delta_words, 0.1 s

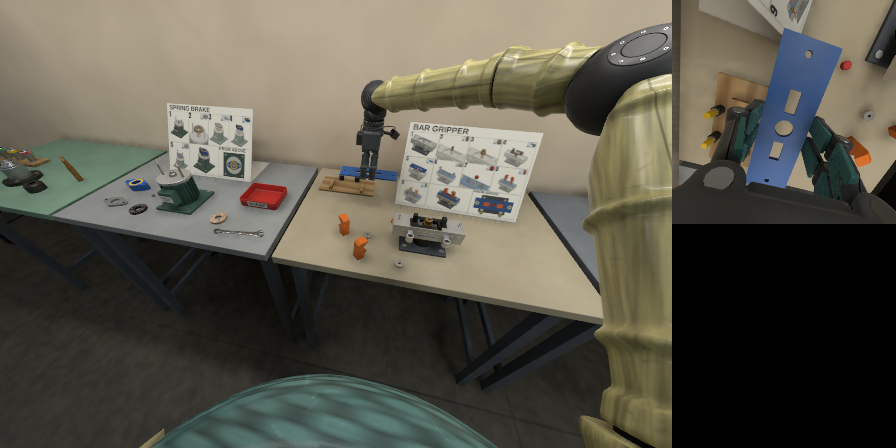R 117 390 720, 1 100 1, -22 2 -98, 59. Base. Camera 532, 0 67 74, 100 0 0

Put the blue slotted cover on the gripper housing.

R right 37 up 5 near 50 tipnear 1 close 10 B500500500
